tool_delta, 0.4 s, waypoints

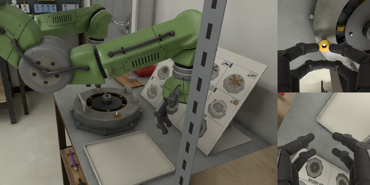R 120 362 527, -1 100 0, -91 0 41, 34, tips 18 -25 146, 18 25 147, -18 25 147, -18 -25 146. L -152 399 841, -9 99 -6, 20 -4 -98, 16, tips 18 16 132, 18 -16 131, -18 -5 131, -18 6 131. Base. Camera 472, 3 44 90, 100 -6 0

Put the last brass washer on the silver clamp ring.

R500500500500500500499t500500500i500500500m500500500r500500500 L501500513500500500485t500491495i499512494m500511493r500488493 B500500500
